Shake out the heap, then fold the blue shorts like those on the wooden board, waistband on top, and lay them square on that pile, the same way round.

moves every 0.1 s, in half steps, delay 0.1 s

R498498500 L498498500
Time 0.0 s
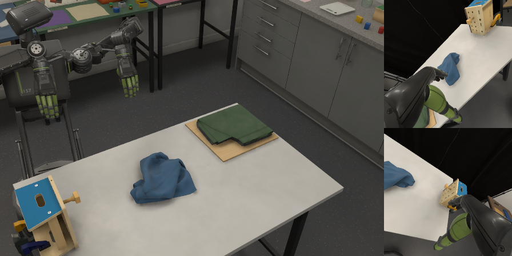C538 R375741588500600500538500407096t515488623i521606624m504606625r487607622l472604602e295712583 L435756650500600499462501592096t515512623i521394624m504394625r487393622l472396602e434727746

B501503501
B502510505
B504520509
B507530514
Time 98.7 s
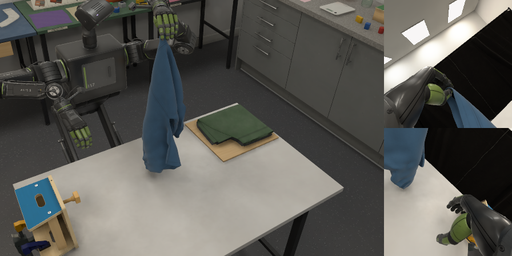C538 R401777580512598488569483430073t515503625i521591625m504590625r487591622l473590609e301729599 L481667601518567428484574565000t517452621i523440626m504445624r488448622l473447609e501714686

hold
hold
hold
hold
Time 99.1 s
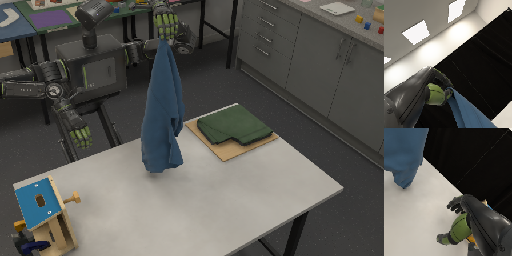C538 R401777580512598488569483430073t515503625i521591625m504590625r487591622l473590609e301729599 L481667601518567428484574565000t517452621i523440626m504445624r488448622l473447609e501714686

hold
hold
hold
hold
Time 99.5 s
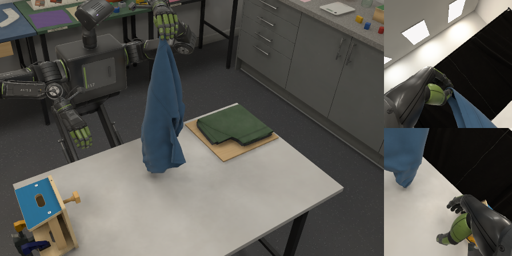C538 R401777580512598488569483430073t515503625i521591625m504590625r487591622l473590609e301729599 L481667601518567428484574565000t517452621i523440626m504445624r488448622l473447609e501714686

hold
hold
hold
L502490500500492500500
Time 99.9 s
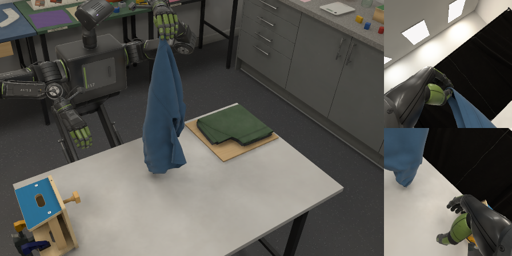C538 R401777580512598488569483430073t515503625i521591625m504590625r487591622l473590609e301729599 L481667601518567428484574565000t517452621i523440626m504445624r488448622l473447609e501714686

L504484496500482500500
L502484494498480500500
L502484494498480500500
L504484494500480500500
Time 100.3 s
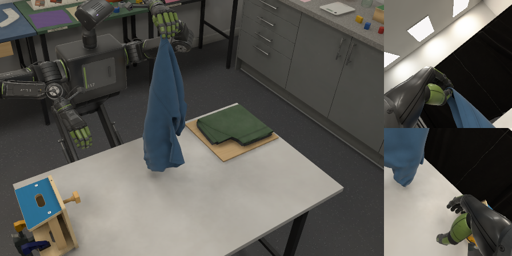C538 R401777580512598488569483430073t515503625i521591625m504590625r487591622l473590609e301729599 L482665600527567431476574562000t517452621i523440626m504445624r488448622l473447609e498710685

L504486494500480500500
L502488494500480498500
L504488496498480498500
L504488496498482500500
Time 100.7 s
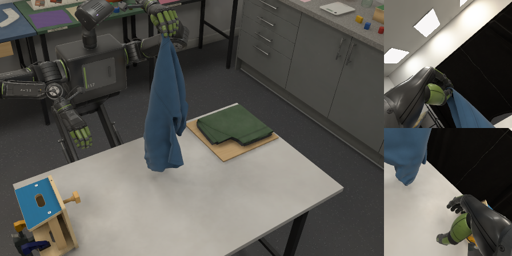C538 R401777580512598488569483430073t515503625i521591625m504590625r487591622l473590609e301729599 L483663597537567436467574558000t517452621i523440626m504445624r488448622l473447609e493706682

L504488496500482500500
L504490496500480498500
L502492496498480500500
L502494496498480500500
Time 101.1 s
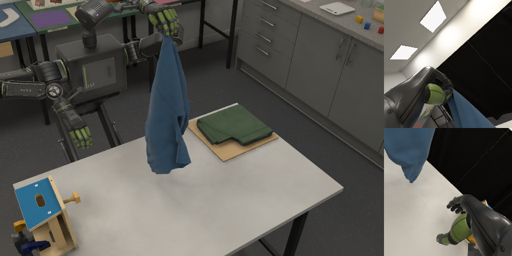C538 R401777580512598488569483430073t515503625i521591625m504590625r487591622l473590609e301729599 L484661596546567442459574553000t517452621i523440626m504445624r488448622l473447609e488702679

L504494496500480500500
L504494496500480498500
L502496496500480498500
L502498494500480500500
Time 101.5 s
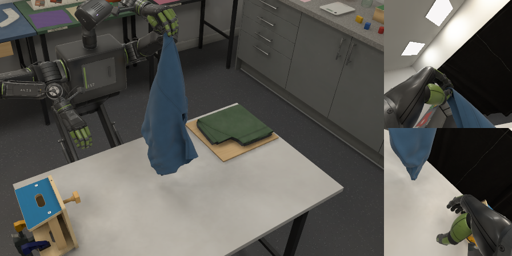C538 R401777580512598488569483430073t515503625i521591625m504590625r487591622l473590609e301729599 L485661594554567449451574546000t517452621i523440626m504446624r488448622l473447609e482699676

L504498494498480500500
L504498494498482500500
L504498494500482500500
L504498496500480498500
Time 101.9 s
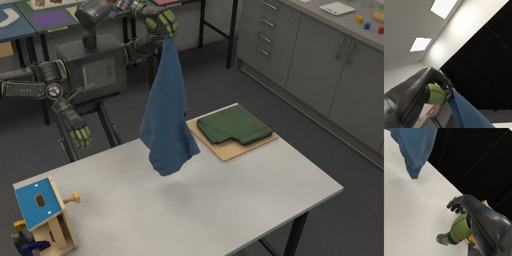C538 R401777580512598488569483430073t515503625i521591625m504590625r487591622l473590609e301729599 L486661592561567458445574538000t517452621i523440626m504446624r488448622l473447609e475697672

L502498496498480498500e462490487
L502500496498480500500
L502500496500480500500m500505498e454488491
L502500498500482500500
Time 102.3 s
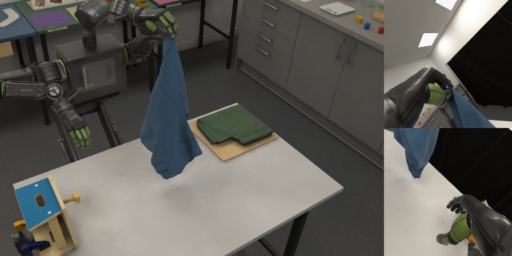C538 R401777580512598488569483430073t515503625i521591625m504590625r487591622l473590609e301729599 L487662590567567468440574529000t517452621i523441626m504446624r488448622l473447609e467695669

L502498500498482500500e448492488
L502500500498480500500
L500500502500482498500
L498504502500490498500
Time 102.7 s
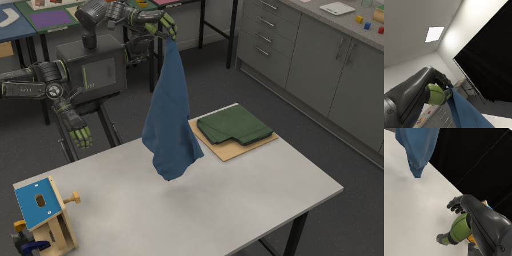C538 R401777580512598488569483430073t515503625i521591625m504590625r487591622l473590609e301729599 L487663589571567478436574520000t517452621i523441626m504446624r488448622l473447609e455694666

L500506504
L504508506
L504510506
L500514504
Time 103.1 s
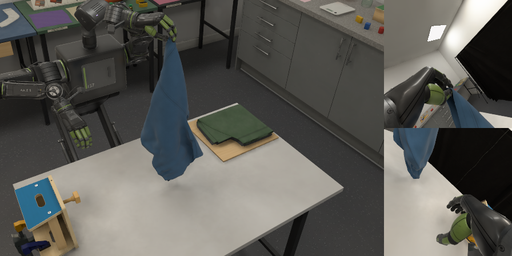C538 R401777580512598488569483430073t515503625i521591625m504590625r487591622l473590609e301729599 L488665589572567479436574518000t517452621i523441626m504446624r488448622l473447609e454695665

L498514504
L498516504
L500516504e512498506
L502518504e510496508
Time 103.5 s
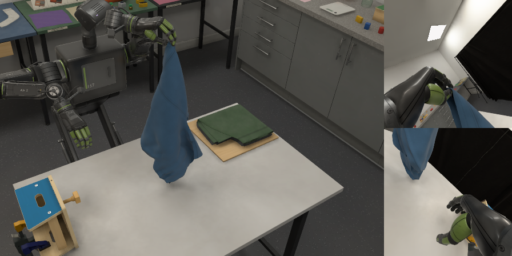C538 R401777580512598488569483430073t515503625i521591625m504590625r487591622l473590609e301729599 L487669589572567479436575518000t517452621i523441626m504446624r488448622l473447609e459696665

L500516506e510498506
L500510506e508498502
hold
L500498504500500502500
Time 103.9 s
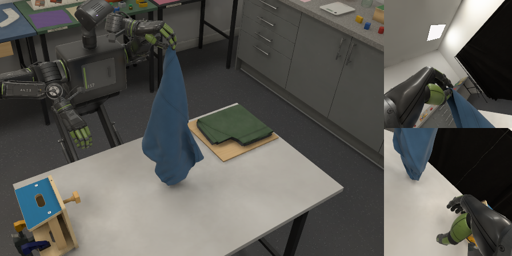C538 R401777580512598488569483430073t515503625i521591625m504590625r487591622l473590609e301729599 L487672589572567480436575518000t516452621i523441626m504446624r488448622l473447609e462695667

hold
L498496504
hold
hold
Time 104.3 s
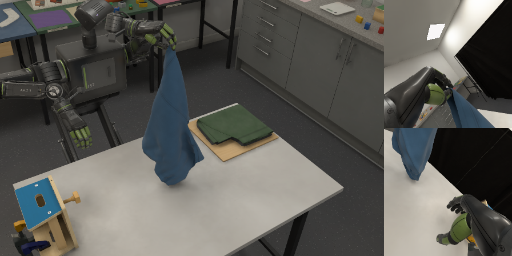C538 R401777580512598488569483430073t515503625i521591625m504590625r487591622l473590609e301729599 L487672589571567480435574518000t516452621i523441626m504446624r488448622l473447609e461695667

hold
hold
hold
hold
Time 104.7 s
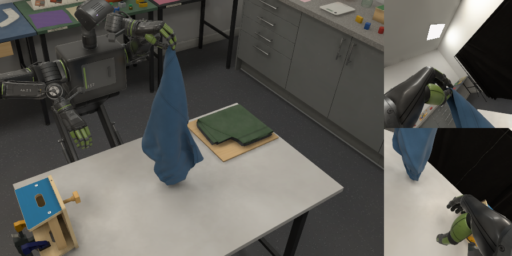C538 R401777580512598488569483430073t515503625i521591625m504590625r487591622l473590609e301729599 L487672589571567480435574518000t516452621i523441626m504446624r488448622l473447609e461695667

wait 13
R516494497494504490500t500499500i500501500m500501500r500502500
R534490493487506480500t500498500i500502500m500503500l500505498
R542488495483506477500m500502500
R542488497483506475500t500498500i500502500m500502500r501502500l499505498
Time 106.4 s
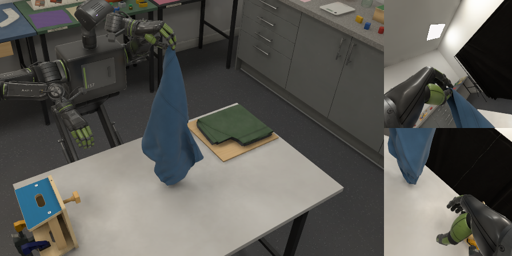C538 R405776578519597483566474429075t515502625i521592625m504591625r487592622l473590609e303729597 L487672589571567480435574518000t516452621i523441626m504446624r488448622l473447609e461695667

R540490503485506474500t500498500
R538490505485506474500t500498500i500502500m500502500r500502500l499504498
R540488511483506477500r500502500
R540488515483506477500t500498500i500502500m500502500r500502500l499505498
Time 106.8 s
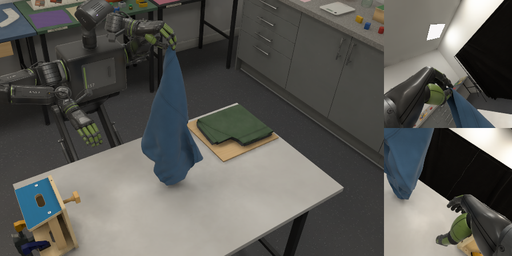C538 R415774578536589470556454431079t515500625i521594625m504593625r488594622l473592608e309730593 L487672589571567480435574518000t516452621i523441626m504446624r488448622l473447609e461695667

R539488519483506475500m500502500e549504472
R537490523483506475500t500498500i500502500m500502500r500502500
R539490527483506477500l500503499
R541490531485506476500t500498500i500502500m500502500r500502500l500503499
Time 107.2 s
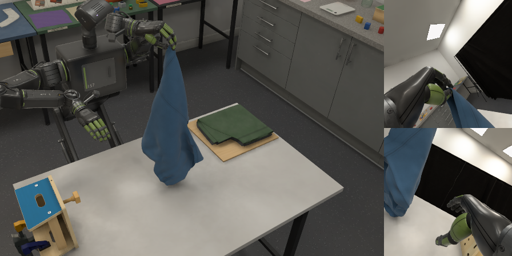C538 R424771581550576458542436435084t515497624i521596625m504596625r488596622l472596607e321731587 L487672589571567480435574518000t516452621i523441626m504446624r488448622l473447609e461695667

R541488539485506476500e593516475
R539486545483506477500t500498500i500502500m500502500r500502500l500502499e603516481
R540486549483506477500e608526487
R544488549483506475500t500498500i500502500m500502500r500502500e610532493
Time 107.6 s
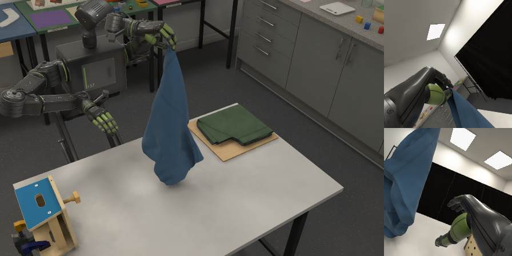C538 R433768588560560447527423442088t515495624i521598625m504598625r488598622l472598606e341735582 L487672589571567480435574518000t516452621i523441626m504446624r488448622l473447609e461695667

R546490549483506475500e608542501
R546490549483506477500t500498500i500502500m500502500r500502500l500502499e590574507 Le498500496
R543488545485506476500i500501500e560622512
R539490541485506476500e545632521
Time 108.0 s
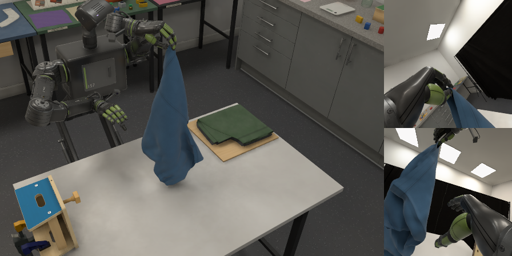C538 R443765598568541439509413452093t515493624i521601625m504600625r488600622l472599605e365746582 L487672589571567480435574518000t516452621i523441626m504446624r488448622l473447609e461695667

R537492539483506479500e545608531
R541490543483506479500e551582536
R545490545485506478500e555568542
R549492546485504478500e551562546
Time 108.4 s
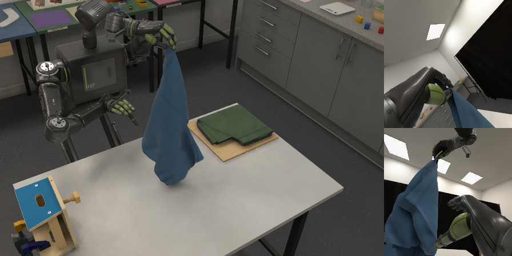C538 R451763606570524433493409460094t515492624i521601625m504601625r488601622l472601604e376770588 L487672589571567480435574518000t516452621i523441626m504446624r488448622l473447609e461695667

R547492547485504480500e548560551
R545492543485504480500e542556553
R541492539485504478500e538548551
R537492535485504478500e534538549
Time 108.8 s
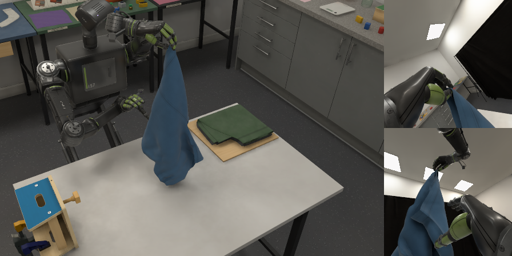C538 R463760617569504428475407472094t515492624i521601625m504601625r488601622l472601604e387783600 L488672589571567480435574518000t516452621i523441626m504446624r488448622l473447609e461695667

R529492529485504478500e527530543
R523492521487504480500e519526537
R512494512492502488500e511516524
hold
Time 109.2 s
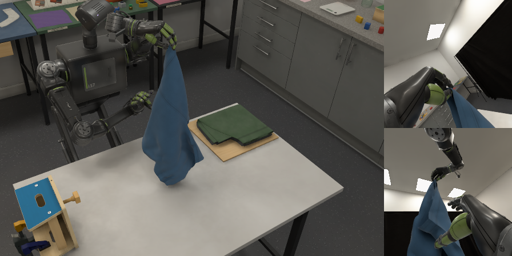C538 R470758623566485426460410482094t515492624i521601625m504601625r488601622l472601604e393791610 L488672589571567480435574518000t516452621i523441626m504446624r488448622l473447609e461695667

hold
hold
R515494482t500502500i500498500m500499500r500498500l500499501e496512506
R533488463t500508502i500495501m500497500r500497500l500497501e494520512
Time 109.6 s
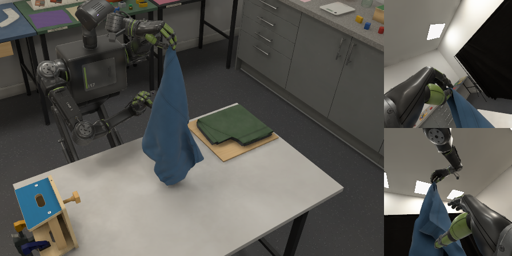C538 R470758624565483426458411484094t515492624i521601625m504601625r488601622l472601604e394791610 L488672589571567480435574518000t516452621i523441626m504446624r488448622l473447609e461695667

R539488457t500504501i500497501m500498500r500497500
R539486459t500513502i500493501m500496500r500496500l500498501
R537486461t500499499i500498499l500499501
R533488463t500498498i500499499m500496500r500497500l500497502
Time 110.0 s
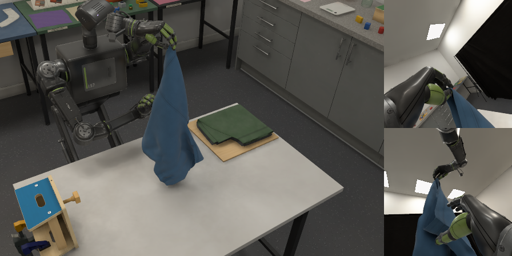C538 R479755615565483426458411484083t515499626i521596626m504598625r488598622l472598605e394792612 L488672589571567480435574518000t516452621i523441626m504446624r488448622l473447609e461695667

R527490467t500496498i500500499r500498500l500499501
R521490473t500501499i500497500m500496500r500497500l500497501
R515492482t500502500i500498500m500499500
R510494490t500512501i500494501m500496500r500493500l500495502
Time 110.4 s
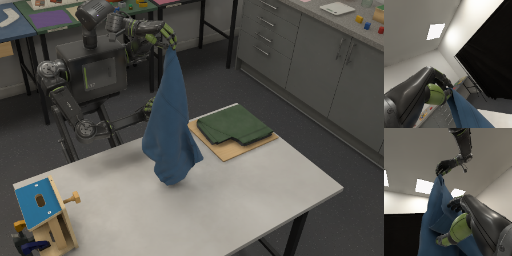C538 R485753607565483426458411484080t515499624i521593625m504594625r488594622l472595607e396790611 L488672589571567480435574518000t516452621i523441626m504446624r488448622l473447609e461695667

Rt500505500i500497500m500498500l500497501
Rt501511500i500494500m500496500r500495500
R498498502t500496499i500502499m500499500r500499500l500501500
Rt500506500i500497500m500496500r500496500l500497500
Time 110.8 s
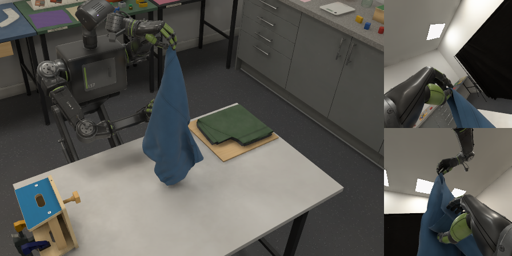C538 R487753606565483426458411484067t515508625i521588626m504590625r488587622l473589609e397789612 L488672589571567480435574518000t516452621i523441626m504446624r488448622l473447609e461695667

Rt500513499i500493500m500494500r500495500l500495500
Rt501519499i500489500m500493500l500496500
Rt501519497i500488499m500491499r500495500l499497499
Rt500511498i500491499m500491499r500492500l499495498
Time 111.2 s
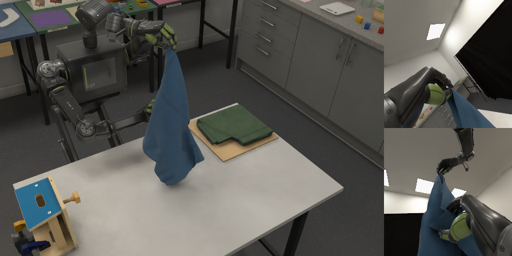C538 R487753606565483426458411484048t516520624i521581625m504584625r488583622l474582611e397789612 L488672589571567480435574518000t516452621i523441626m504446624r488448622l473447609e461695667

Rt500504499m500493499r500492500l499495499
Rt500496501i500499500m500497500r500496500l499500499
Rt499489502i500504501m500502501r500502500l500503500
Rt499485502i500507501m500505501r500506500l500505499
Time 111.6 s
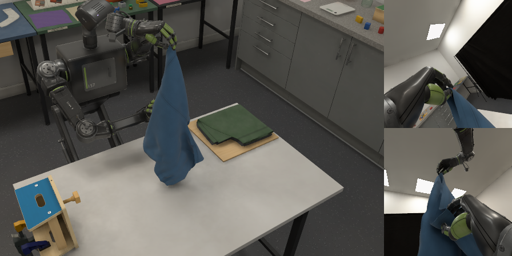C538 R487753606565483426458411484031t516529623i521573625m504575624r488575622l472577610e397789612 L488672589571567480435574518000t516452621i523441626m504446624r488448622l473447609e461695667

hold
hold
Rl500501500
Rt500499500
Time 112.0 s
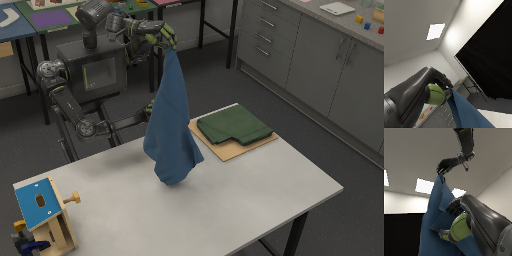C538 R487753606565483426458411484051t515515625i521580626m504580625r488580622l472582609e397789612 L488672589571567480435574518000t516452621i523441626m504446624r488448622l473447609e461695667

Rt500502500r500496500l500496500
Rt501508499i500497500m500499500r500494500l500494500
Rt501515498i500493499m500497499
Rt501519496i500490498m500495499
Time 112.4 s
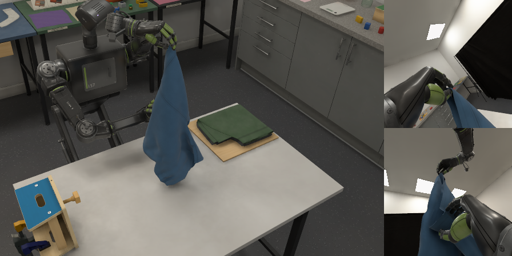C538 R487753606565483426458411484049t515516624i521579626m504580625r488577622l472579609e397789612 L488672589571567480435574518000t516452621i523441626m504446624r488448622l473447609e461695667

Rt501518496i500490498m500493499r500497500l500497500
Ri500492499m500494500r500496500l500496500
Rt500507499i500494500m500495500r500495500l500495500
Rt500502500m500496500r500495500l500495500
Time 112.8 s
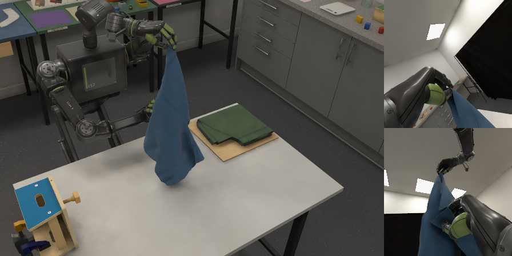C538 R487753606565483426458411484018t516537620i521568624m504573624r488573622l472575609e397789612 L488672589571567480435574518000t516452621i523441626m504446624r488448622l473447609e461695667

Rt500501501i500497500m500496500r500495500l500495500
Ri500497500m500497500r500495500l501495500
Rt500502500i500496500m500497500r500496500
Rt500507498i499494499m500496500r500497500l500497500
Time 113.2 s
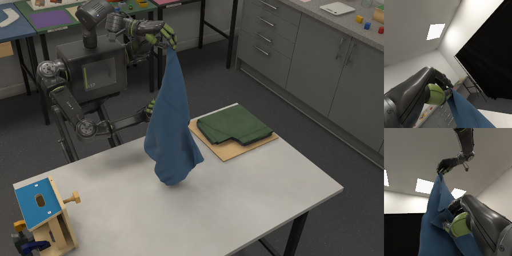C538 R487753606565483426458411484012t516539621i521564624m504568624r488566622l472568609e397789612 L488672589571567480435574518000t516452621i523441626m504446624r488448622l473447609e461695667

Rt501510497i499493498m500495499r500497500l500497500
Rt501514494i499491497m500494498r500497500l500497500
Rt502513495i500490497m500494499r500497500l500497500
Rt502514493i500489496m500495499r500497500
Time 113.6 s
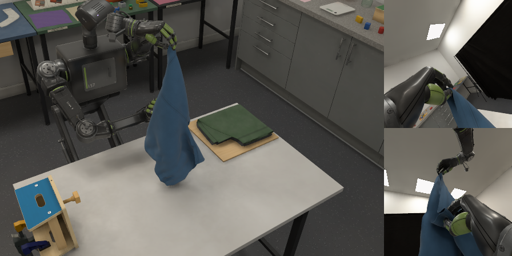C538 R487753606565483426458411484002t516545620i520560624m504563623r488562622l472564609e397789612 L488672589571567480435574518000t516452621i523441626m504446624r488448622l473447609e461695667

Rt502515493i500488496m500495499l500498500
Rt502516492i499486495m501495498r500498500l500497500
Rr500498500
Rt502516492m500495498
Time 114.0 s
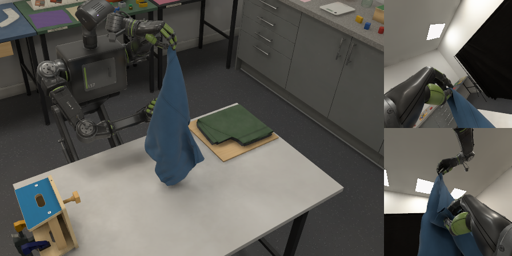C538 R487753606565483426458411484000t516546620i521561624m504561624r488560622l472562609e397789612 L488672589571567480435574518000t516452621i523441626m504446624r488448622l473447609e461695667

Rm500494498
Ri500485495
Rt502517492r500499500l500499500
hold
Ri500484495m500494498r500498500
Rl500499500
Rt502518491m500493498
Rt502519491i499484494r500499500l500499500
Rl500499500
Rt502520490i499483493m501493497r500499500l500499500
Rm501492497r500498500l500499500
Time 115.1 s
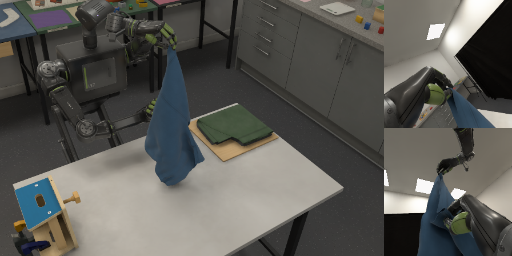C538 R487753606565483426458411484000t516546621i520561625m504559625r488556622l472558609e397789612 L488672589571567480435574518000t516452621i523441626m504446624r488448622l473447609e461695667

hold
R498496502
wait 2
R498498502
hold
R484492505500498502500l500499500 L500494504500504500500
R460482507502494508500e465498467 L504490508500512500500
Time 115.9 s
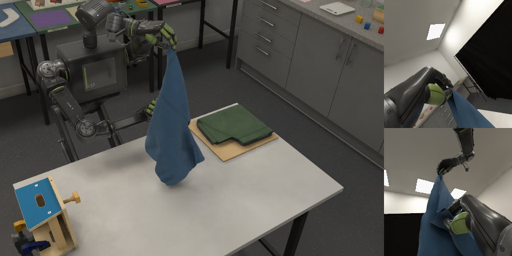C538 R487753606566483426458411484000t516546621i520561625m504559625r488554622l472557609e397789612 L488672589571567479435574519000t516452621i523441626m504446624r488448622l473447609e461695667

R444474506502490512500e451496454 L508488512500516500500
R442470506502488514500e445494454 L510488514502518502500
R444470504502488512500e447492460 L508490514502520502500
R446470502500490512500 L508490514500520502500
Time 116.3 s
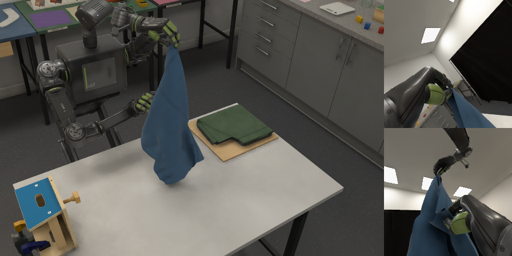C538 R476748607572491431469407479000t516546621i520561625m504559625r488554622l472556609e387788603 L490670591568568471438573527000t516452621i523441626m504446624r488448622l473447609e469694671

R448470498500490512500 L510492514500518502500
R450468496502490512500 L510494512502518502500
R452468494502490514500 L508494512502520502500
R454468491500488514500e449472466 L508494512500520502500r500501500
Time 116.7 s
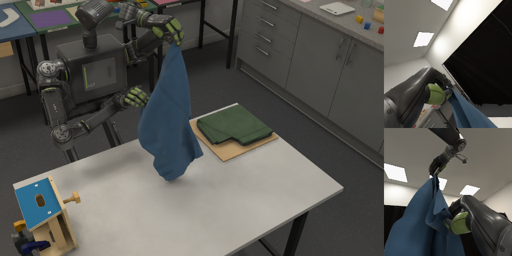C538 R466743606577499436478405476000t516546621i520561625m504559625r488554622l472556609e376786595 L492669593563569463441573535000t516452621i523441626m504446624r488448622l473447609e478695677

R456468487500488512500e445466466 L508494514500518502500
R460466485502490512500e447466470 L508496514500518502500
R461466481502490514500e443464474 L506496514502520502500
R463468477502488514500e435458474 L508498514502518502500
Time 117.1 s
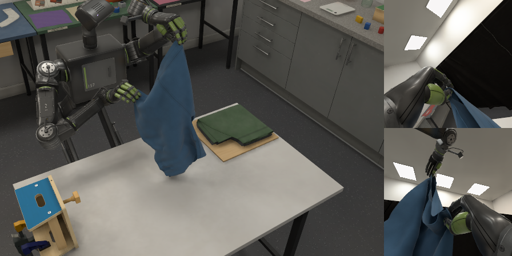C538 R456736603583509444492404473000t516546621i520561625m504559625r488554622l472556609e364779588 L494669595555570454447572545000t516452621i523441626m504446624r488449622l473447609e485697683

R465466475502486514500 L508498514502516502500
R465466473503486516500 L506498514502518502500
R465464471501488516500 L507498518502518502500
R469464471501488516500 L507500518502518502500
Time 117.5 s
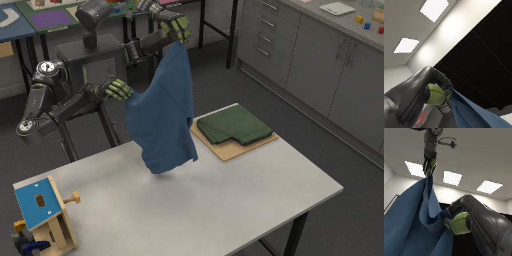C538 R449730597586520453506405471000t516546621i520560625m504558625r488554622l472556609e349769583 L496669597548571448453570553000t516452621i523441626m504446624r488449622l473447609e491699687

R471464471503488516500 L507500518500518502500
R471464469503488516500i500482494 L507500518500518502500
R471462469503486516500 L505500518502516502500
R473460469503486516500t502521490 L503500518502516502500
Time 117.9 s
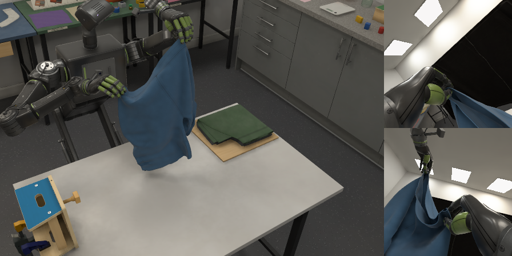C538 R443723589587532461521407471000t516545621i520560626m504558625r488554622l472556609e333758582 L497669601539572443459570559000t516452621i523441626m504446624r488449622l473447609e497703692

R475458471503488516500i500482493m500493497 L503500518502518502500
R477458473503488516500t502522489r500499500e451444518 L503502518502518502500e512510510
R479458475503488516500m500492497l501499500 L501502516502516502500e515510520
R479454475505488516500i499481493 L501502516500512500500
